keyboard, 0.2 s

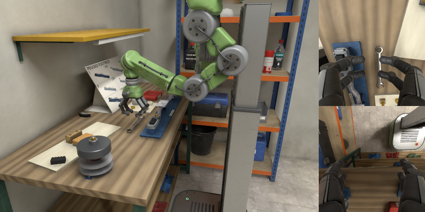R 275 422 1605, 0 100 0, -25 0 -97, 126, tips 18 -74 147, 18 74 147, -18 74 147, -18 -74 147. L -121 419 1014, 1 100 -1, -94 1 35, 29, tips 19 23 130, 18 -22 130, -18 -23 131, -18 23 130. Base. Camera 505, 0 35 94, 100 1 0

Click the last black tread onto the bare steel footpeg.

L> a46 f7 w8 e7 x1
